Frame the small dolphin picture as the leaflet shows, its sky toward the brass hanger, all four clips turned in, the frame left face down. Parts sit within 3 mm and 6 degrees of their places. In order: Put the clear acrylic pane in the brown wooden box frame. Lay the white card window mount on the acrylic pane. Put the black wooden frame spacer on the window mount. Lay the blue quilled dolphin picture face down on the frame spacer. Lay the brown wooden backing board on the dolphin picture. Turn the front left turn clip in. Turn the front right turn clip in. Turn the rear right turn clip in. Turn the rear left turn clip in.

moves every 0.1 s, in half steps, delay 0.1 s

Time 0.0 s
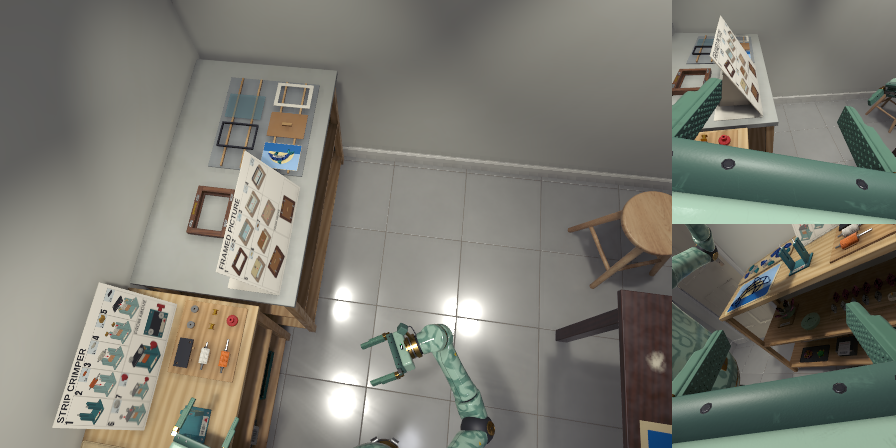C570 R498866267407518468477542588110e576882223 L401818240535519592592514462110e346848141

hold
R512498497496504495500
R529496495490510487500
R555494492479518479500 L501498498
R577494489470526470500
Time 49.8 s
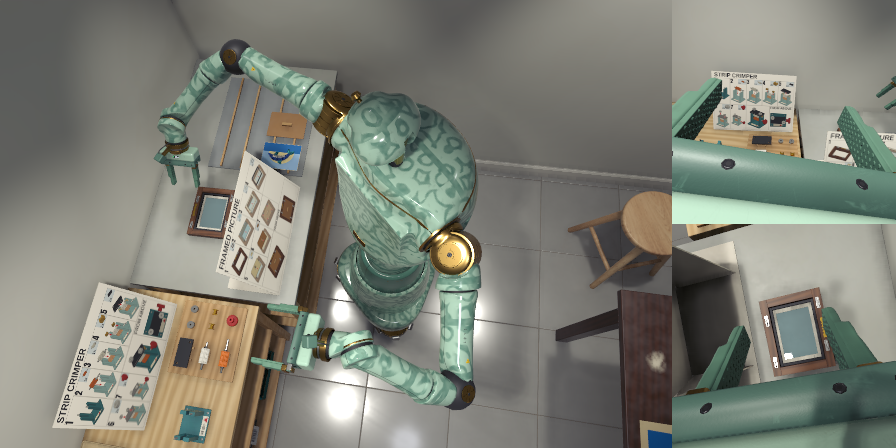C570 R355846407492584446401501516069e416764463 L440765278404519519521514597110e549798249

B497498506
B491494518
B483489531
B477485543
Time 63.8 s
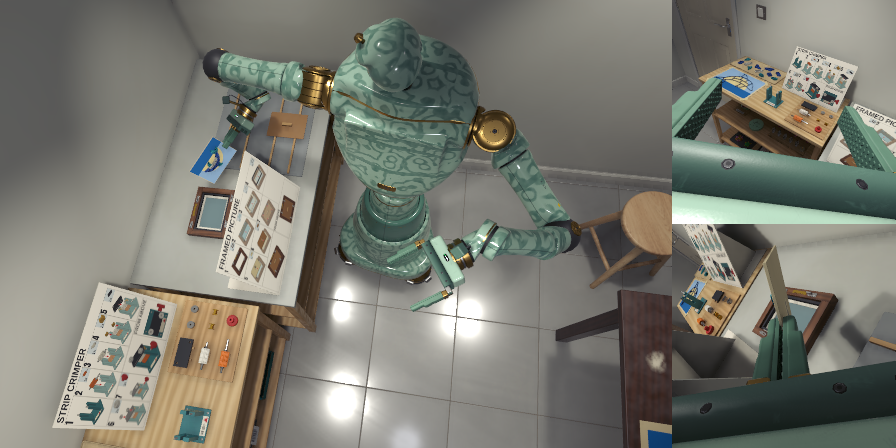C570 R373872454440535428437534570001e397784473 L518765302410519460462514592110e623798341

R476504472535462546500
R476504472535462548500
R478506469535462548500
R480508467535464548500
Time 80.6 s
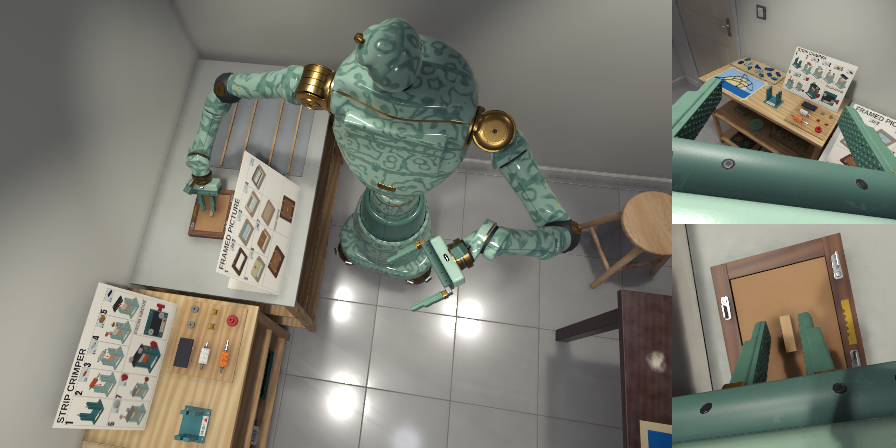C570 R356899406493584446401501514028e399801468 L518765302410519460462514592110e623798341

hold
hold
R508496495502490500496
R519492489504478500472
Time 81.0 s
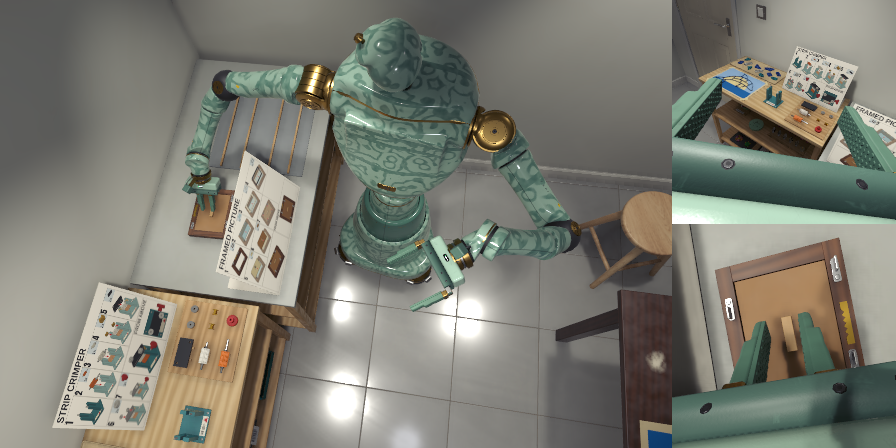C570 R357899406495584447401501511023e398801468 L518765302410519460462514592110e623798341

R531490482504466502500
R539492477504454502500
R546500475504444500500
R552508472504440500500
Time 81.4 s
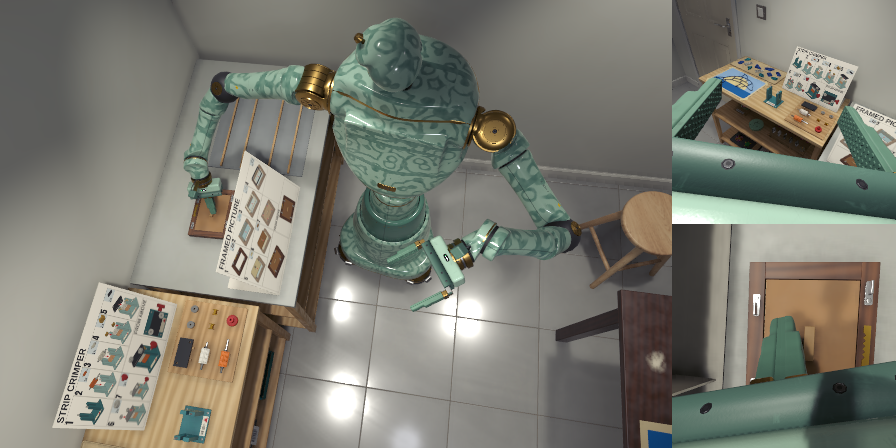C570 R365898401511586450402500478000e398802465 L518765302410519460462514592110e623798341

R548518475502442500500
R543522477502448498500
R535522482500460498500
R525518486500472500500
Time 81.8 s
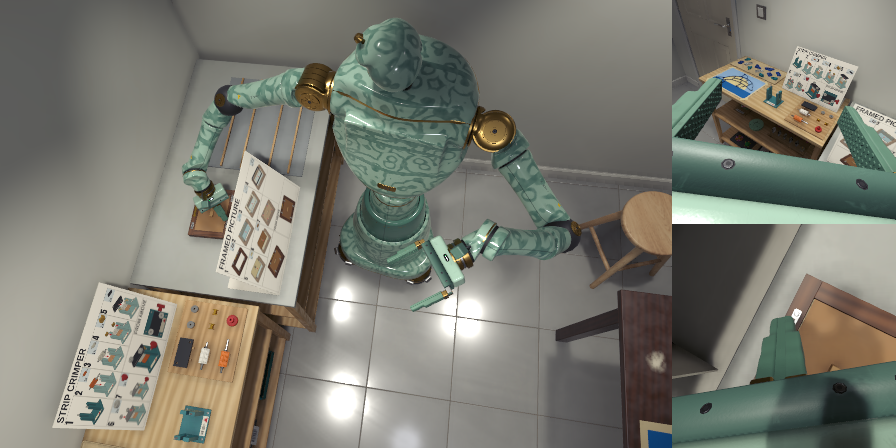C570 R374902396529586458417501444000e399809458 L518765302410519460462514592110e623798341

R514510495500486500500
hold
hold
hold
R500510498
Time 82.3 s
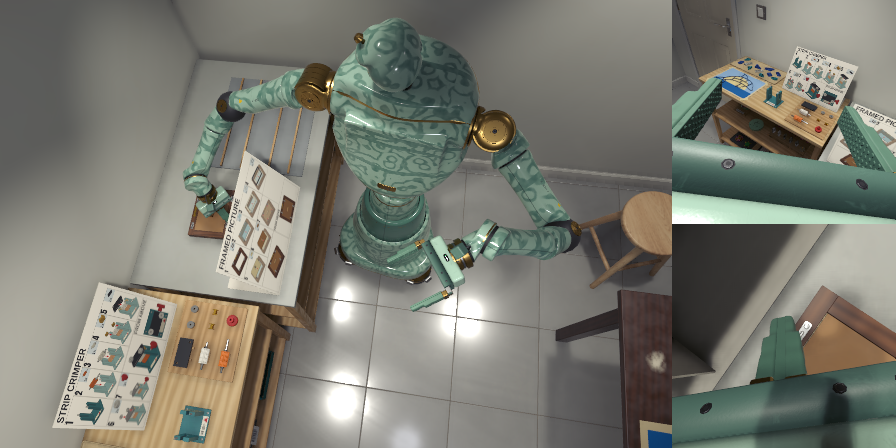C570 R376904396532586460421501439000e400811456 L518765302410519460462514592110e623798341

R498520500
R492520503500502498500
R484514505
R476508506
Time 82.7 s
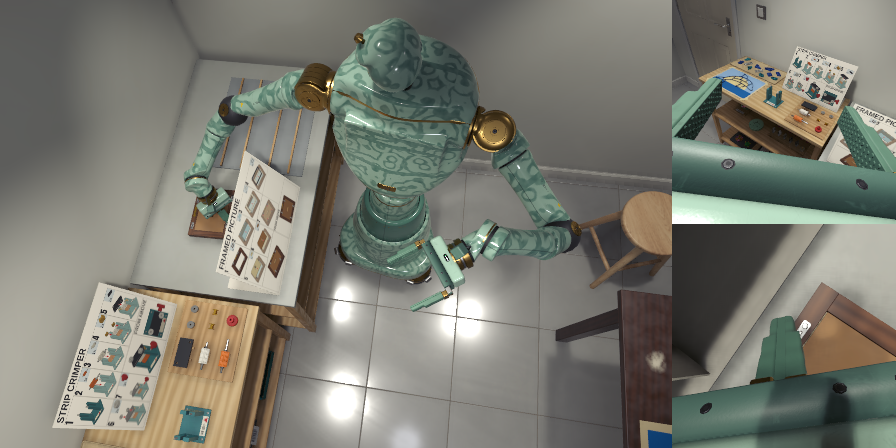C570 R374907396532586460420501439000e402815452 L518765302410519460462514592110e623798341

R472504506
R472502500
R476500496502500502500
R484500495
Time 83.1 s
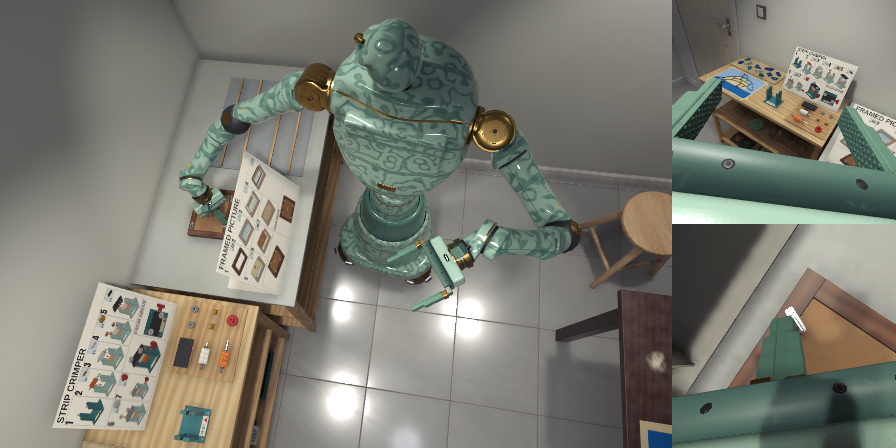C570 R369908396532585459420501439000e403818445 L518765302410519460462514592110e623798341

R492500497
R496494500
R501488508
R510478529
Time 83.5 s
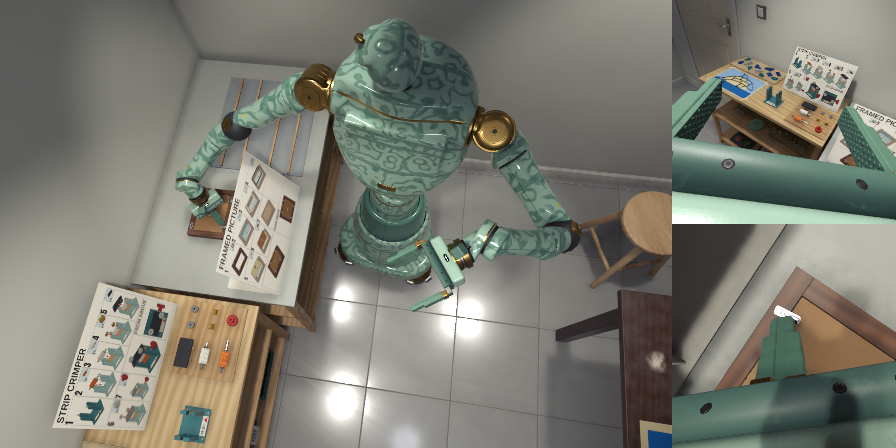C570 R367907396532586460420501439000e402817445 L518765302410519460462514592110e623798341

R524474551
R540478579498500498500
R551488597
R549498593
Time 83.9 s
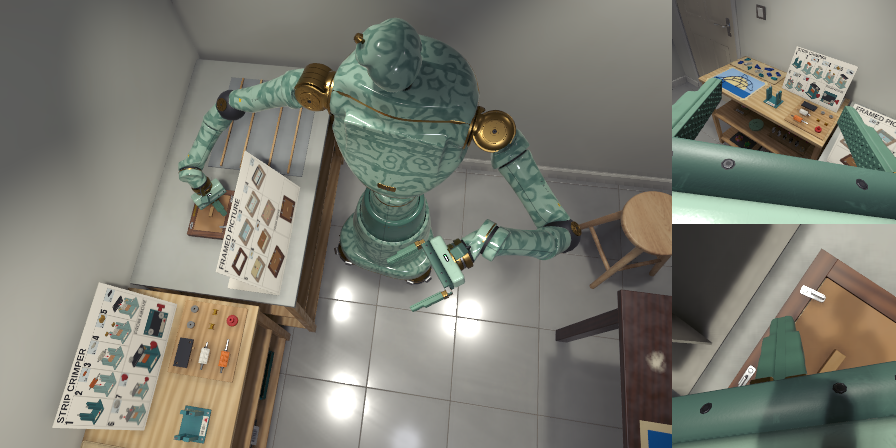C570 R373903409531586460420501439000e399805465 L518765302410519460462514592110e623798341

R537506574
R521506541
R509502513
hold
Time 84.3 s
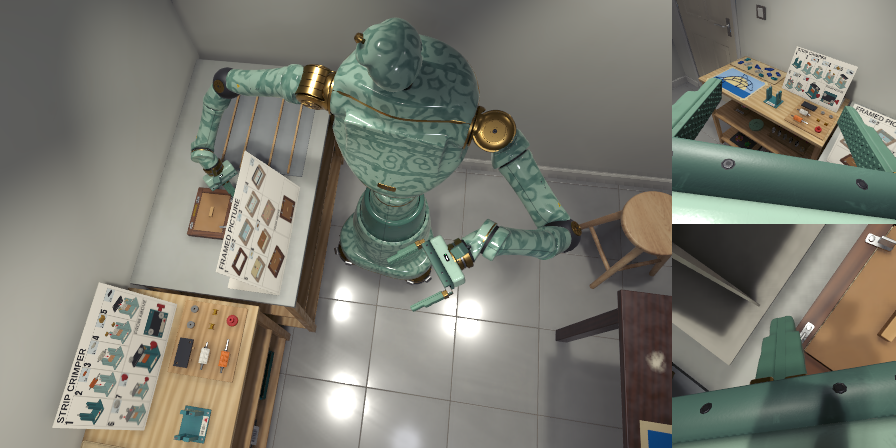C570 R379904421532586460421501439000e399800470 L518765302410519460462514592110e623798341

hold
R496508500502502500500
R492518501502504500500
R484518501
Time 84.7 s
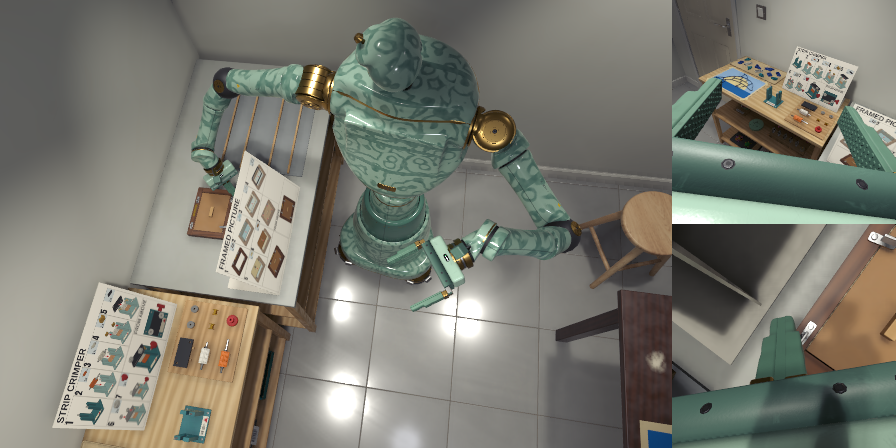C570 R379905421531586460420501440000e400803470 L518765302410519460462514592110e623798341

R478512505
R474506506
R472504504
R472500498
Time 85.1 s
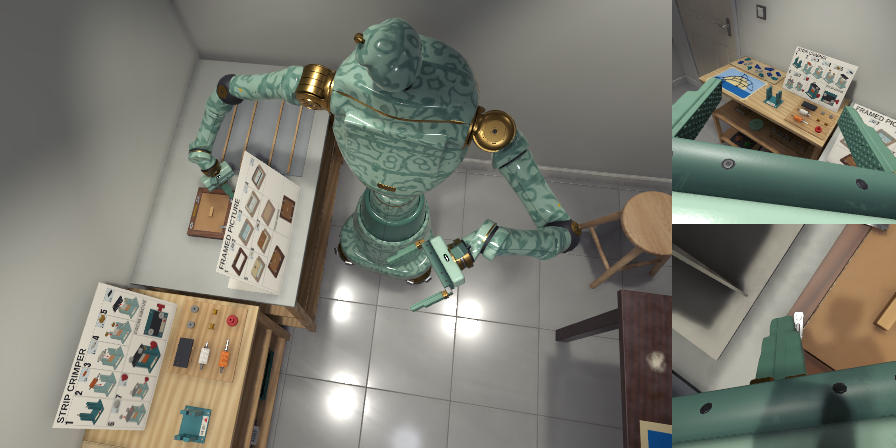C570 R374907422531586460419502441000e401808467 L518765302410519460462514592110e623798341

R478500496
R486500497
R494498498500502500500
R498490502
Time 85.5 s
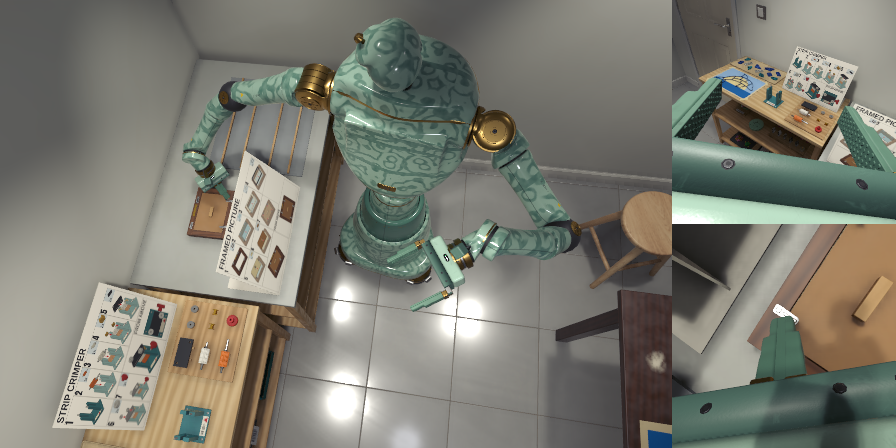C570 R370907421531586460419502441000e401810464 L518765302410519460462514592110e623798341

R496482504500506500500
R484478501504522504500
R470480498506540506500
R460486497505554508500
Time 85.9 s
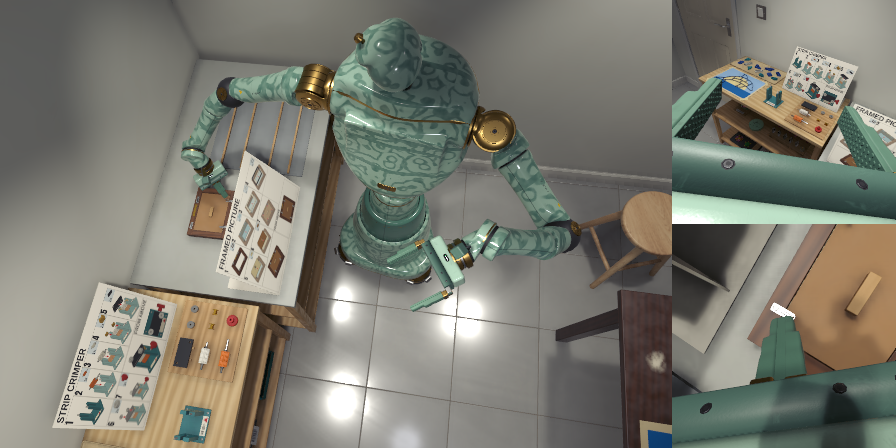C570 R368904422525587458413502451000e400804468 L518765302410519460462514592110e623798341

R454492495503562510500
R449494493501566510500
R449496493497568508500
R450498495493568509500
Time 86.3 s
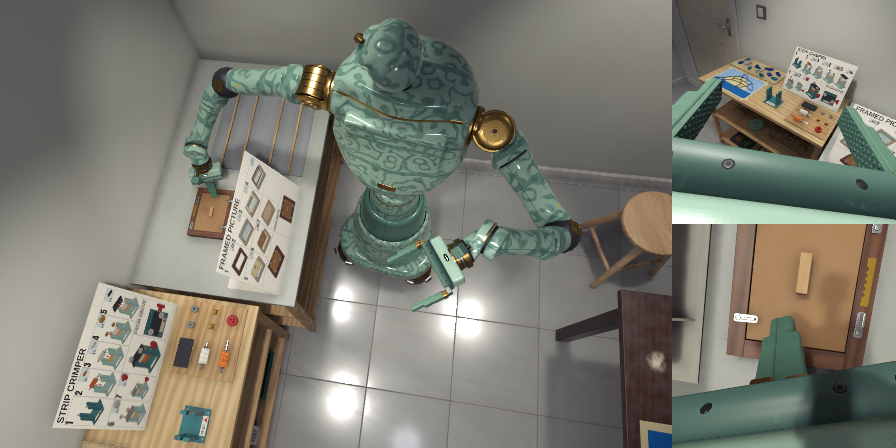C570 R358902420500589454400497495000e399799470 L518765302410519460462514592110e623798341

R450500495489568509500
R450500495485566509500
R450502497483566509500
R450504495479564509500
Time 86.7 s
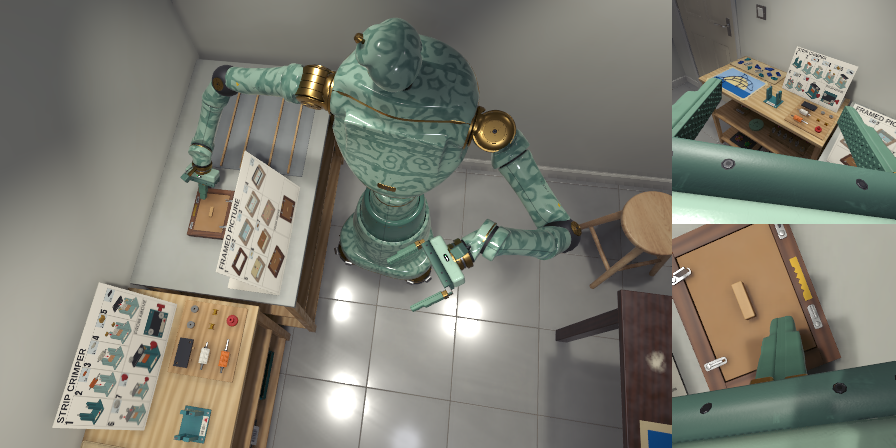C570 R347902420472584454410494543000e399800471 L518765302410519460462514592110e623798341

R451504493475560510500
R460506497477552510500
R468504500480540507500
R482502499488522505500
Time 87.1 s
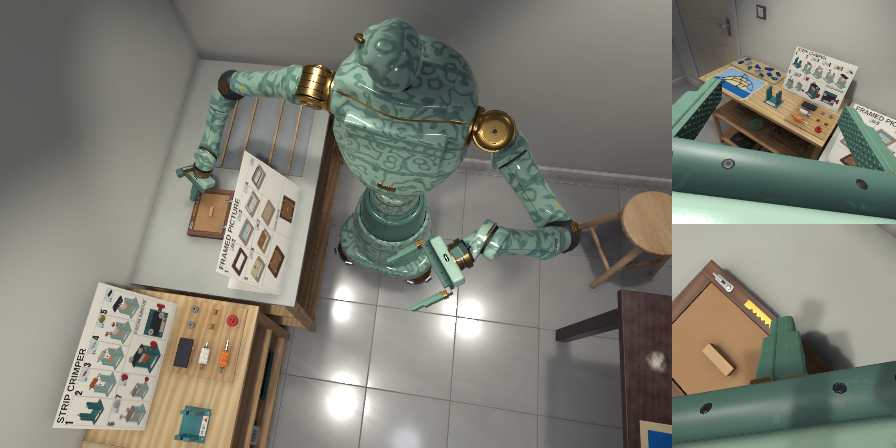C570 R337903419449574457436500577000e403809472 L518765302410519460462514592110e623798341

R494500500496508502500
hold
hold
R502510496500500504500
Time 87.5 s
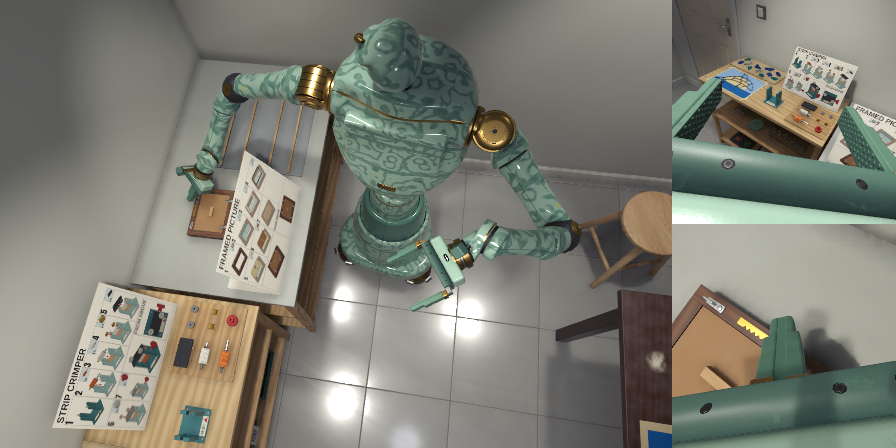C570 R335904419445572458441502581000e404810472 L518765302410519460462514592110e623798341

R506518494498498504500
R512516493498498504500
R520510495
R526506496
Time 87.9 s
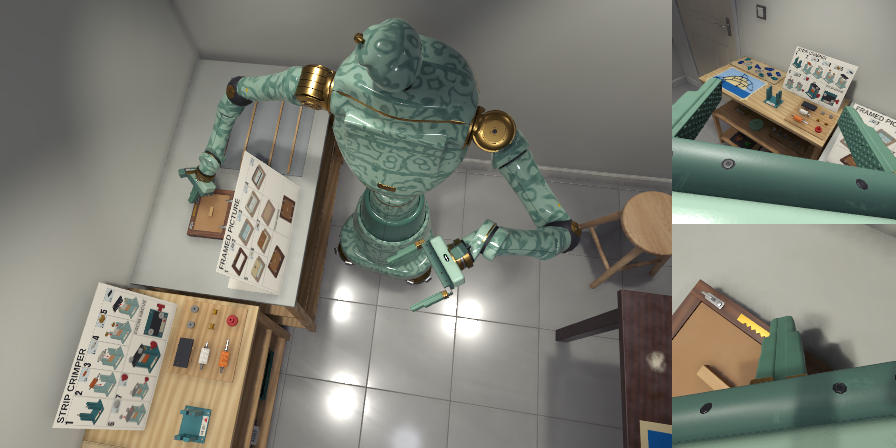C570 R337907418443570457440500580000e406814472 L518765302410519460462514592110e623798341

R530504500
R528502502
R524500504
R516502503
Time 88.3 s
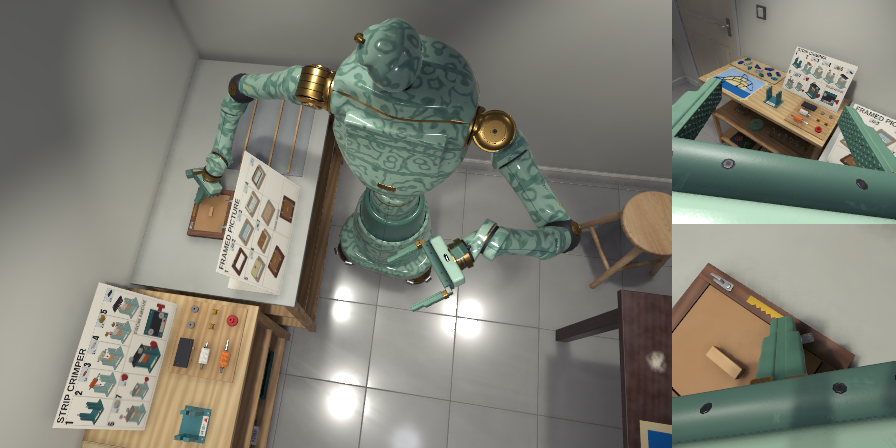C570 R343907418443570458441500580000e407813475 L518765302410519460462514592110e623798341

R508500501
R502494500
R498486494
R488476475
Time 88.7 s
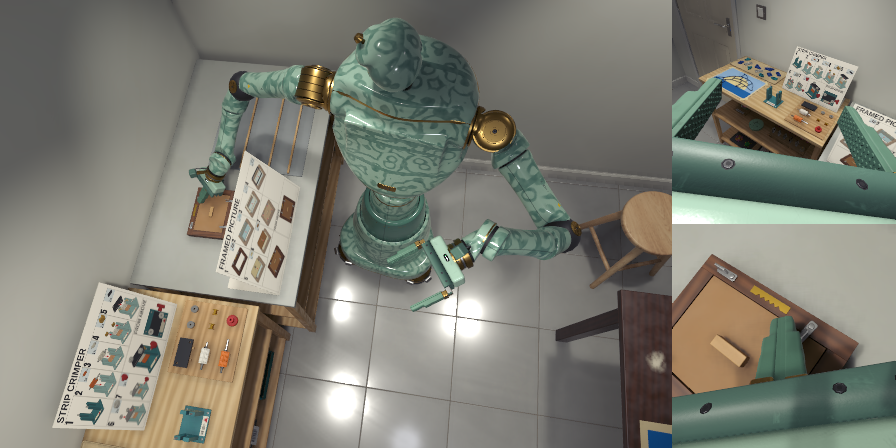C570 R344906418443570458440500580000e407812476 L518765302410519460462514592110e623798341

R475472452
R461482427
R452494409
R454500411502500500500
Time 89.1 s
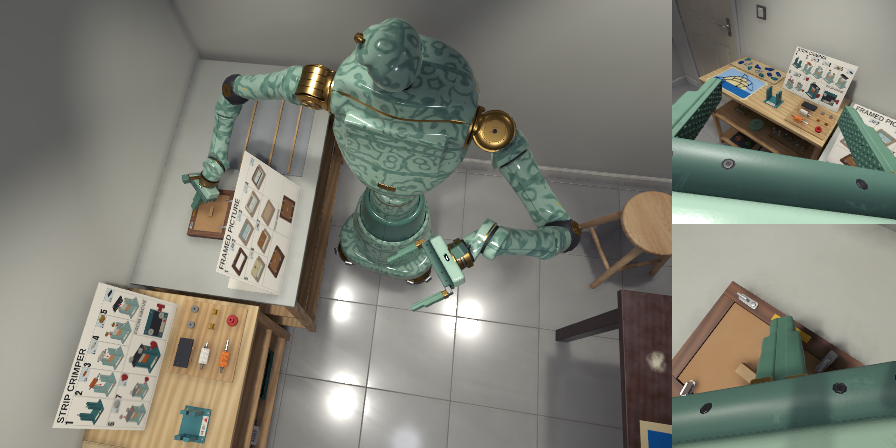C570 R338903406443570457440501580000e402812463 L518765302410519460462514592110e623798341

R463502426
R479500457
R495498484
hold
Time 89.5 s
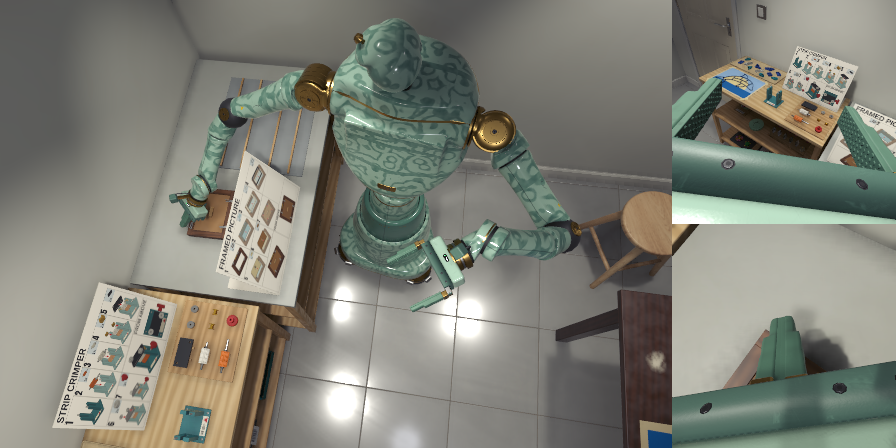C570 R331903393443571458440500580000e401814452 L518765302410519460462514592110e623798341

hold
R500510502
R502520500
R510520497
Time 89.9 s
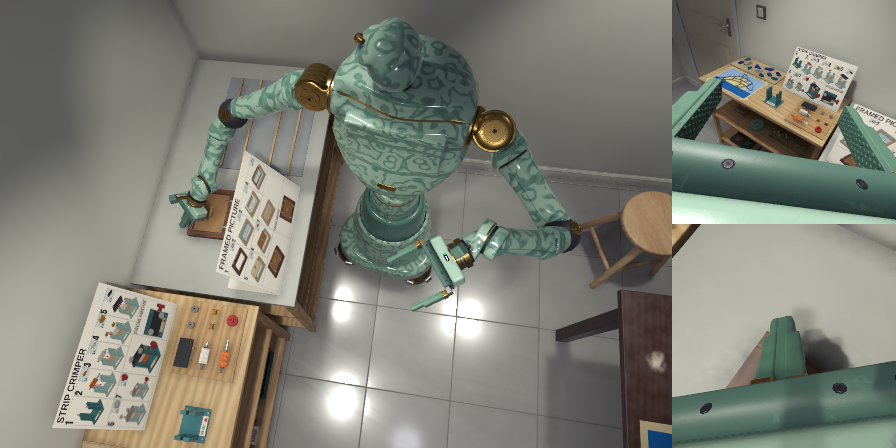C570 R332904393443571458440500580000e402816450 L518765302410519460462514592110e623798341

R516514497
R524508496
R528500498
R530500502
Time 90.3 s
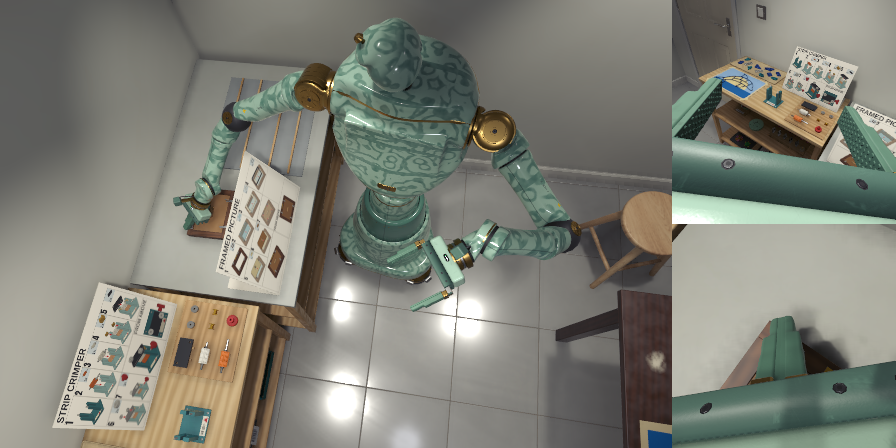C570 R335907392443571458440500580000e403817453 L518765302410519460462514592110e623798341

R524502504
R518502505
R510500503498500498500
R504496500
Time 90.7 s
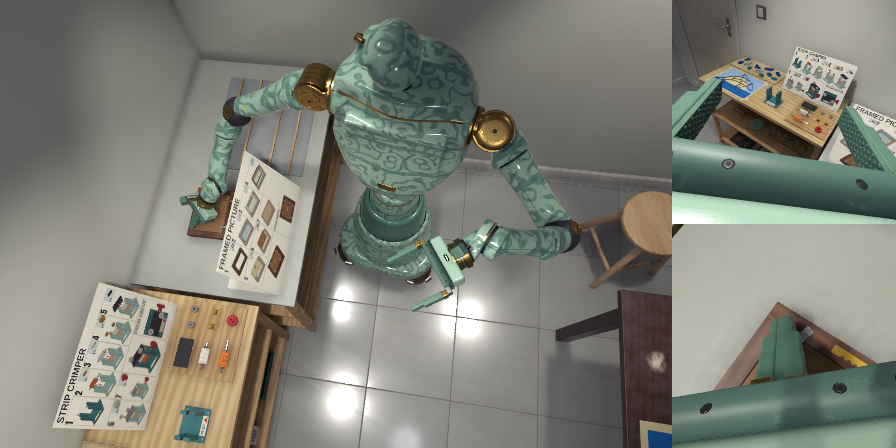C570 R340907393443571458440500580000e403817456 L518765302410519460462514592110e623798341

R500488498
R498480498
R500478498
R500486500
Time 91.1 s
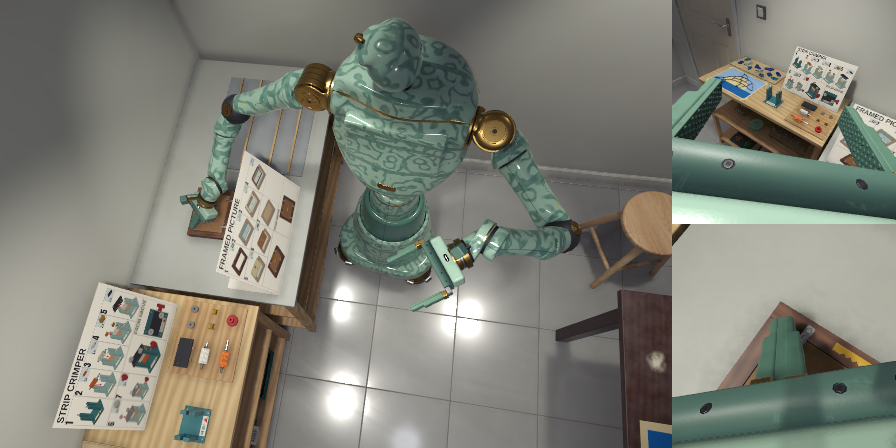C570 R340904392443570457441501580000e402814457 L518765302410519460462514592110e623798341

R500494500
hold
hold
R500508502
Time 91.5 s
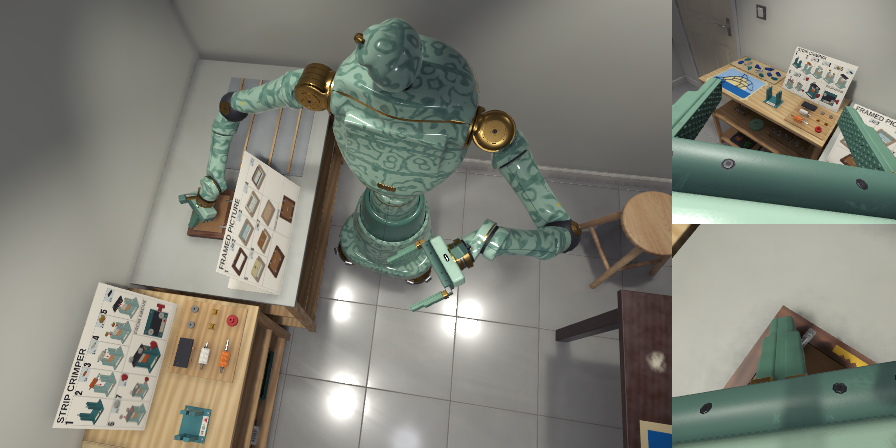C570 R340903392444571457440501580000e401813457 L518765302410519460462514592110e623798341

R502516502502500500500
R504518504
R502514506
R502508506
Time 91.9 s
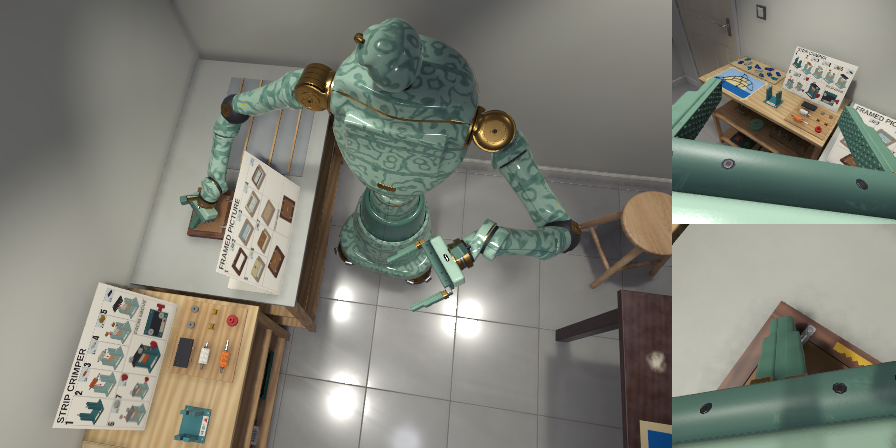C570 R340906393444571458441500580000e403816456 L518765302410519460462514592110e623798341

R504502504
R502494502
R500486502
R503478518
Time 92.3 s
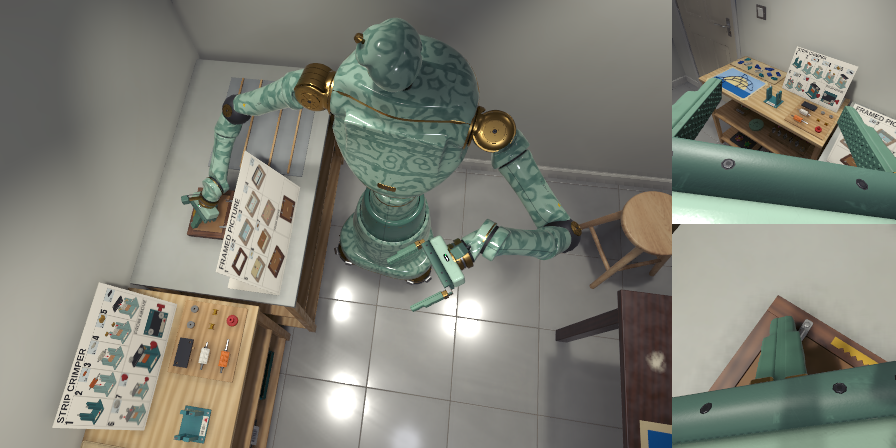C570 R341906393444571458441500580000e402815457 L518765302410519460462514592110e623798341

R507474544
R509480578
R513492597
R512502589498500500500
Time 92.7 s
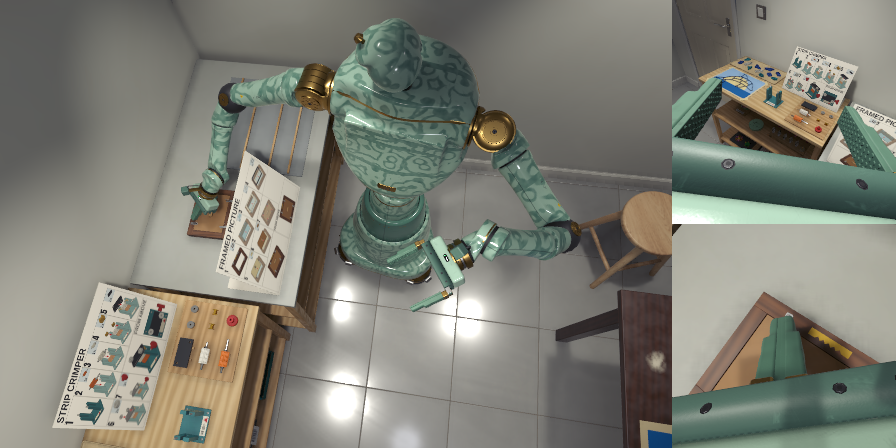C570 R342902405443571458441500580000e401807469 L518765302410519460462514592110e623798341

R511506569
R505506540
R501502514
hold
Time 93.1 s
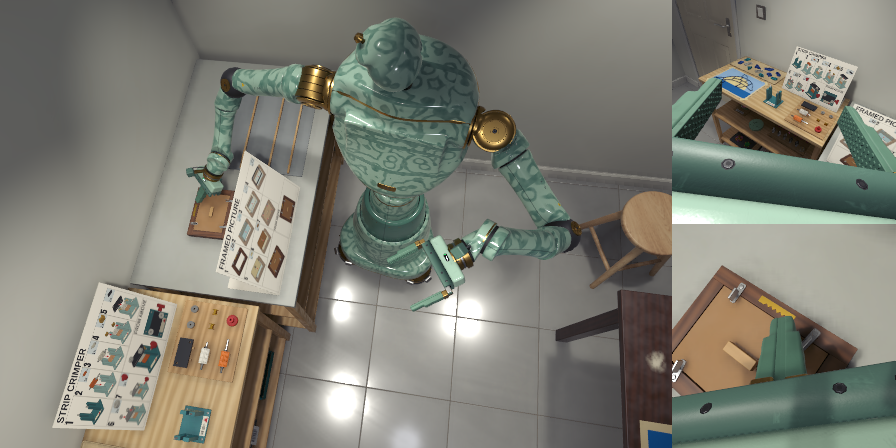C570 R344903418443571458441500580000e403806474 L518765302410519460462514592110e623798341

hold
R502510502
R502520502
R502522504
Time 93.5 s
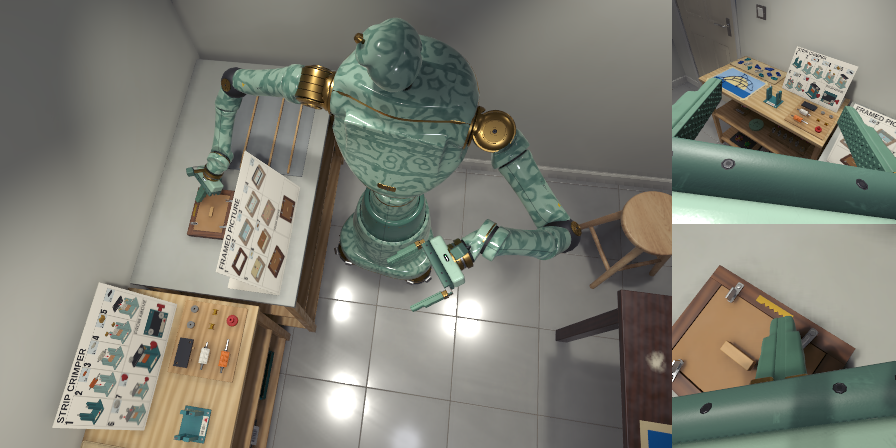C570 R344904418443571458441501581000e404809474 L518765302410519460462514592110e623798341

R504516506
R504508506e513514509
R502500504e509506507
R502490500500498500500e496490504
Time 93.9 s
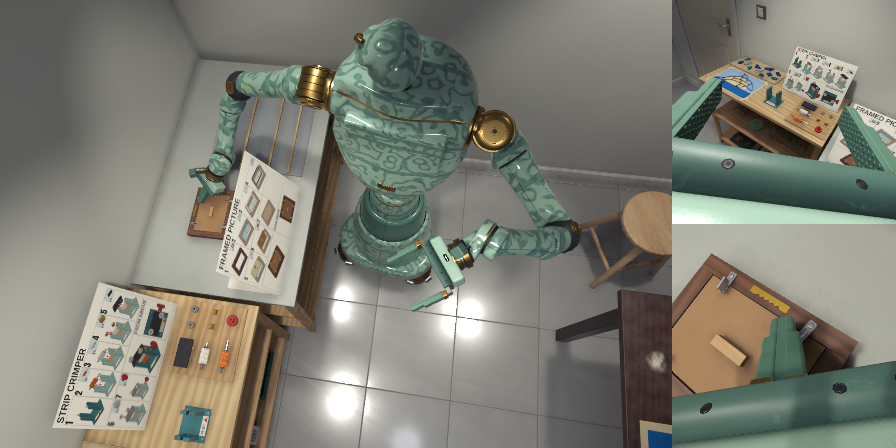C570 R345907419443571458441500581000e406812475 L518765302410519460462514592110e623798341

R502482494502494500500
R509480481510480497500
R516480471518466495500
R522486466522458493500
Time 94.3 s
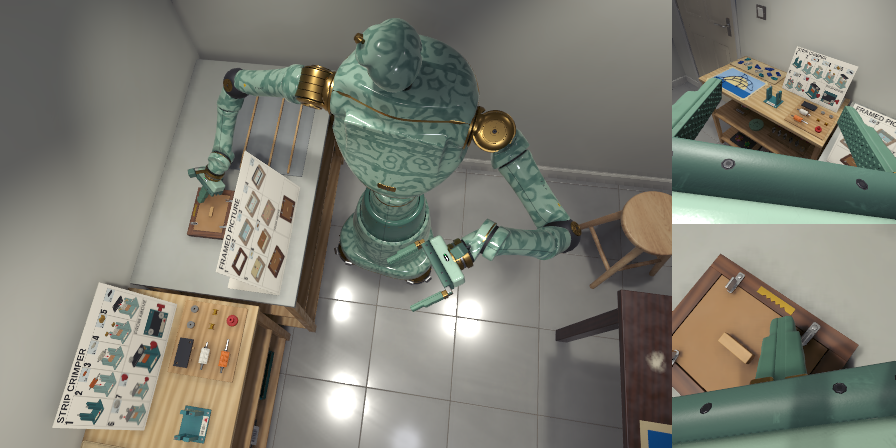C570 R346904416449573456433497574000e402804473 L518765302410519460462514592110e623798341

R524494466524452492500
R522496468522450493500
R520494469518450493500
R522496466516450493500
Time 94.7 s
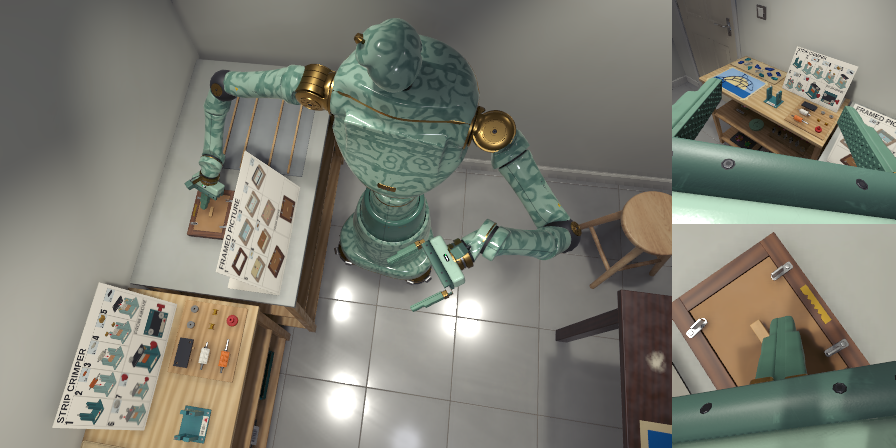C570 R351902408469583453411492545000e396797463 L518765302410519460462514592110e623798341

R526498464514444493500
R529500460513438491500
R531502460511434491500
R531502458505432492500
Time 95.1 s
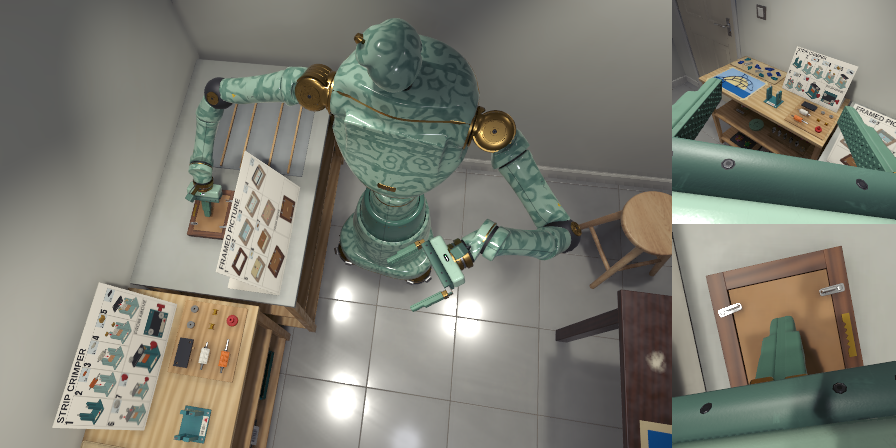C570 R357902400494588453400494503000e395799455 L518765302410519460462514592110e623798341

R531504458501432490500
R531506458499434490500
R527504462495444490500
R522502470495456492500
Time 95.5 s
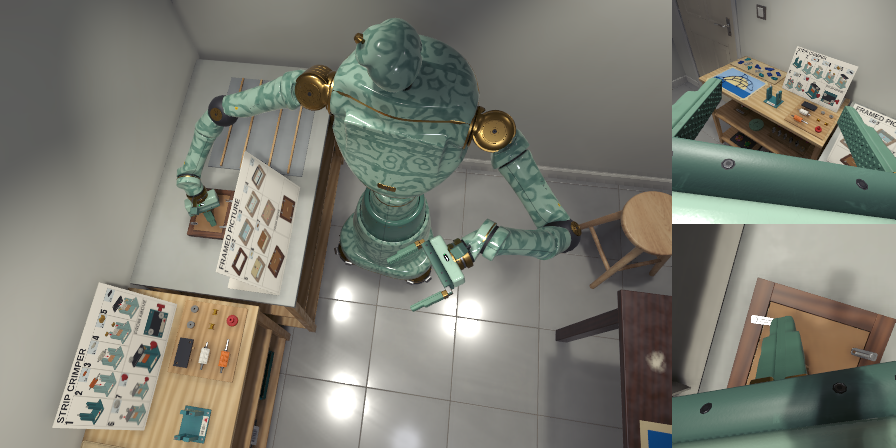C570 R363903391522588457411500455000e398809442 L518765302410519460462514592110e623798341

R513500483498474496500
R506500494498490498500
hold
R500500502500500500500
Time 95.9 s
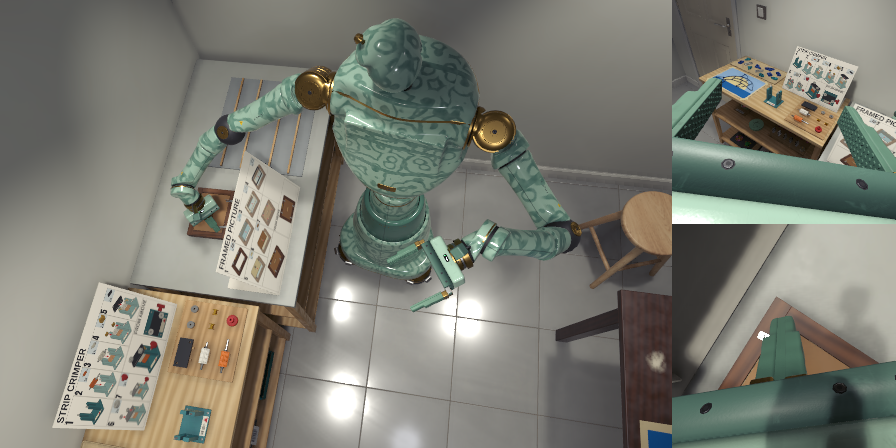C570 R365903388531586459419501441000e400812436 L518765302410519460462514592110e623798341

R500500502
R502508502
R502516506
R505518508500500498500
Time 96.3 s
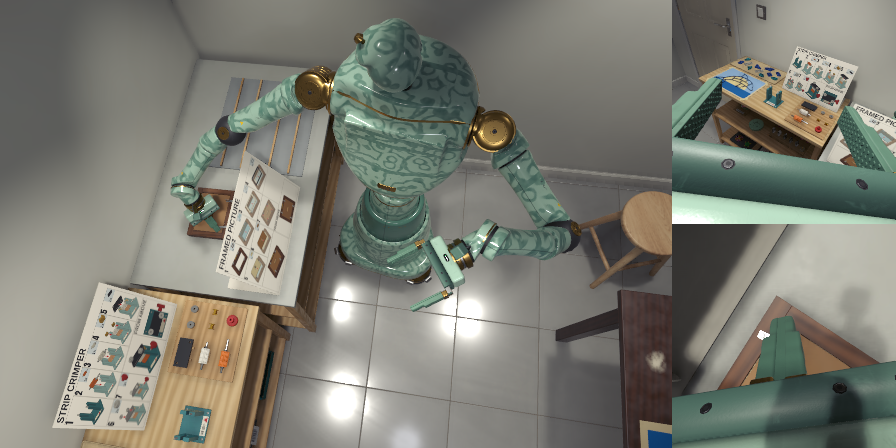C570 R366905388531586459419501441000e401814435 L518765302410519460462514592110e623798341

R503514510
R500508506e515516485
R498502504e509510491
R500496502e498496504
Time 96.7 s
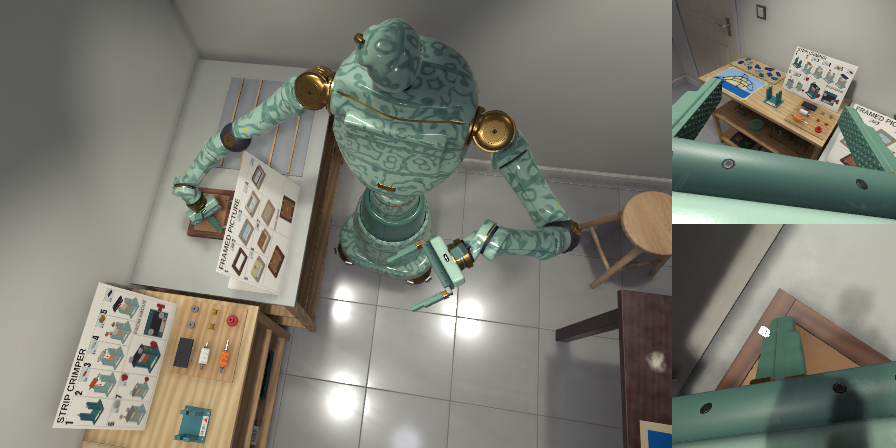C570 R366907390532585459419501441000e404818432 L518765302410519460462514592110e623798341

R500490498e487484519
R498482498e482476527
R500478498498500500500e480472527
R500482500e487480519
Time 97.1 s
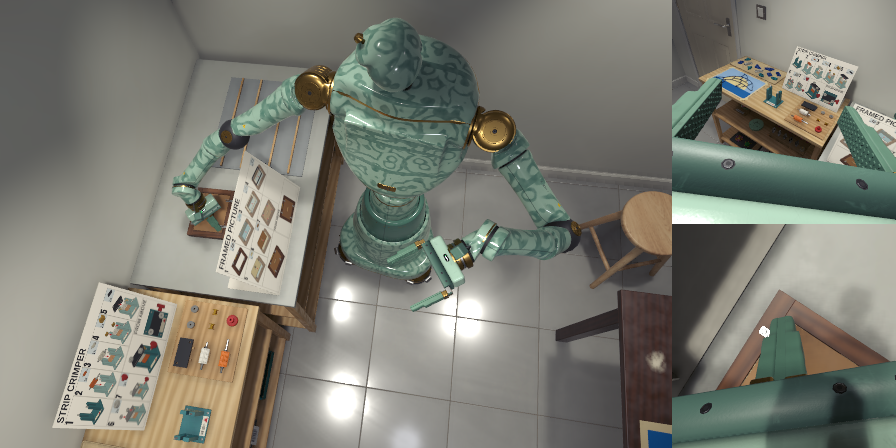C570 R366905389532586459419501441000e401813437 L518765302410519460462514592110e623798341

hold
hold
hold
R499486514
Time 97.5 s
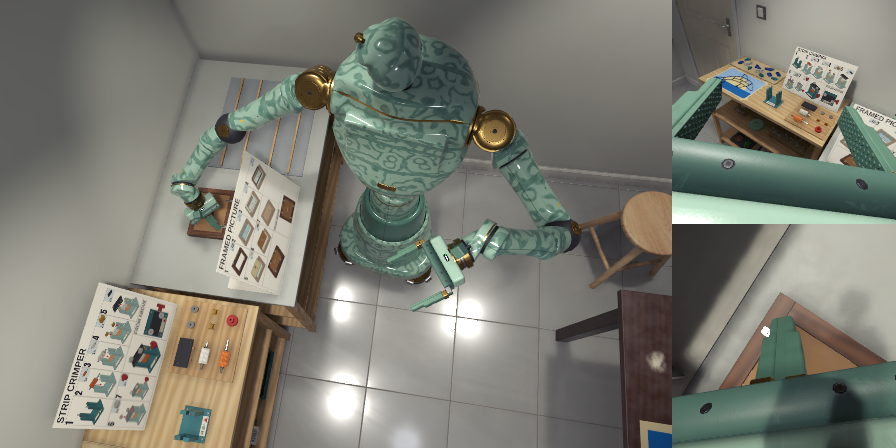C570 R366903389532585458419501441000e400812438 L518765302410519460462514592110e623798341

R496472532500500500518
R494458555
R493450571500500500519
R490446589
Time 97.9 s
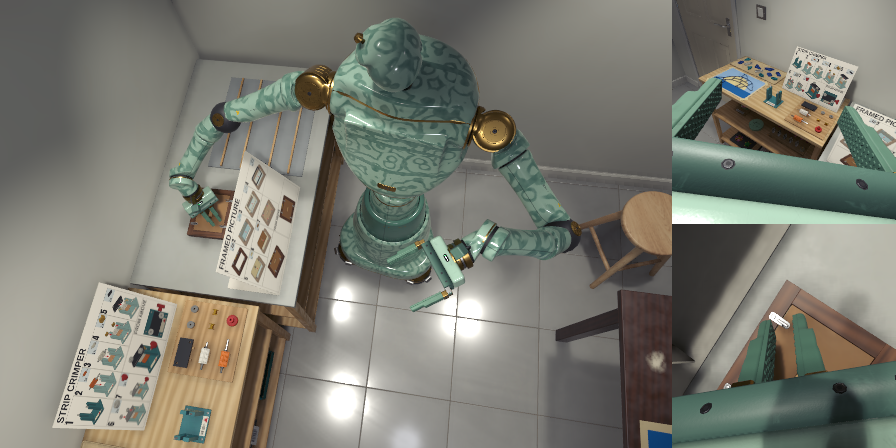C570 R365897397531586459419501441032e396802451 L518765302410519460462514592110e623798341

R489450601500500498516
R487456607
R487462609500500498516
R487466605
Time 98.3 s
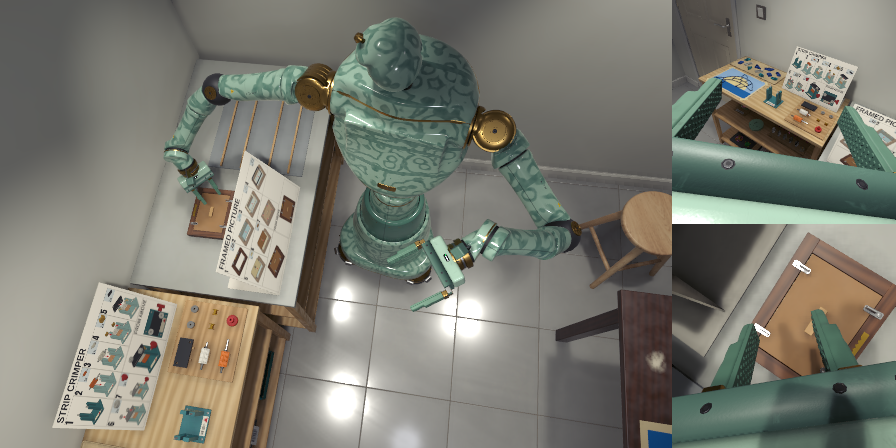C570 R362887419531586459419500441064e394790463 L518765302410519460462514592110e623798341

R490470595500500498503
R491478573
R494484553
R498492526
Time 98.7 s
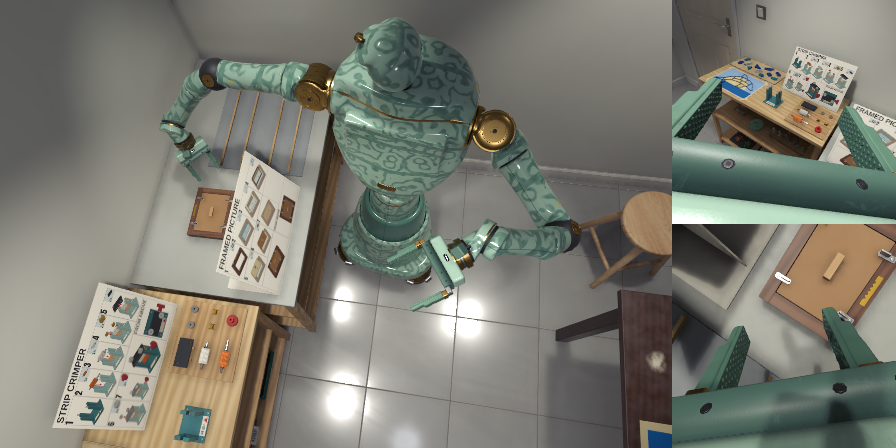C570 R359881436531585458419500441069e395784467 L518765302410519460462514592110e623798341

hold
R500500502
hold
hold
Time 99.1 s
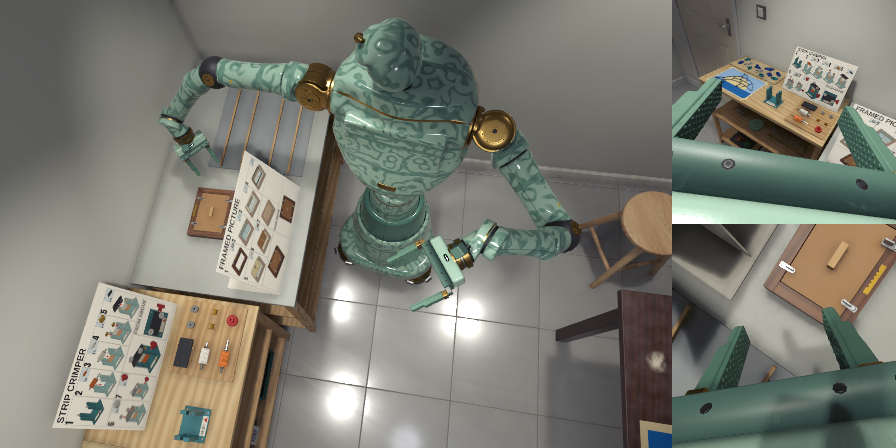C570 R359880439531585458419501441069e395784467 L518765302410519460462514592110e623798341

hold
hold
hold
hold
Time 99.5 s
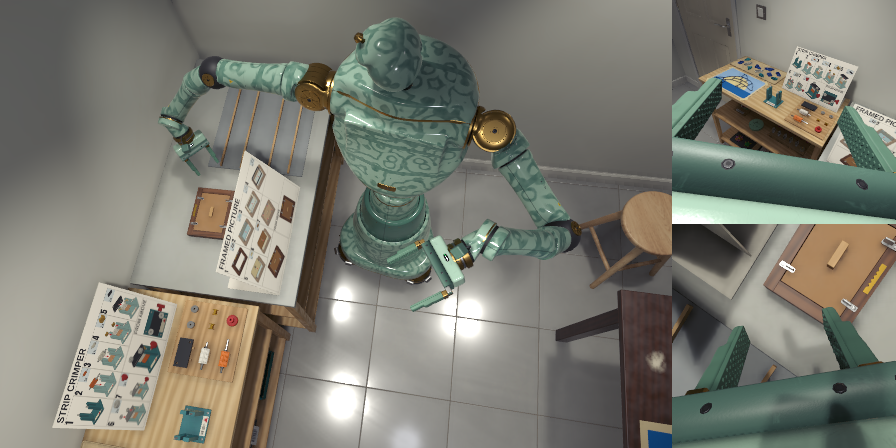C570 R359881439531585458419501441069e395784467 L518765302410519460462514592110e623798341

hold
